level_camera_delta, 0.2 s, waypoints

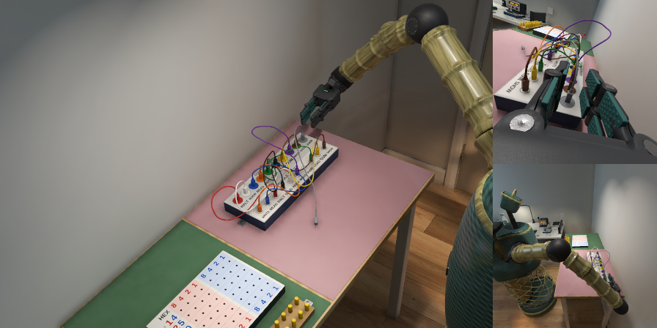R 117 1159 1581, -59 15 -80, -80 -1 59, 28. Base. Camera 1270, -6 65 76, 100 9 0

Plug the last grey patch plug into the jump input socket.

R503461489514483492507 B500500500
